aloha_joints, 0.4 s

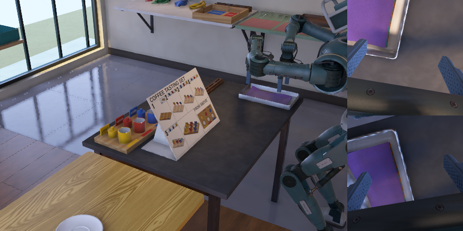R joints 104 8 -96 113 -79 81 -76, 300 42 142, 0 0 -100, 1 100 0, 110. L joints 91 17 -86 87 90 -96 70, 474 34 143, 0 2 -100, 0 100 2, 110. Torso joints 296. Base. Camera -245 2008 1007, 47 -75 -47, -85 -53 0
[1.585, 0.305, -1.495, 1.524, 1.570, -1.672, 1.216, 1.00, 1.817, 0.135, -1.678, 1.975, -1.377, 1.411, -1.324, 1.00, 0.296, 0.000, 0.000, 0.000]

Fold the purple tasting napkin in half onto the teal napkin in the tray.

[1.590, 0.361, -1.478, 1.565, 1.585, -1.684, 1.203, 1.00, 1.825, 0.074, -1.659, 1.915, -1.352, 1.432, -1.324, 1.00, 0.296, 0.000, 0.000, 0.000]
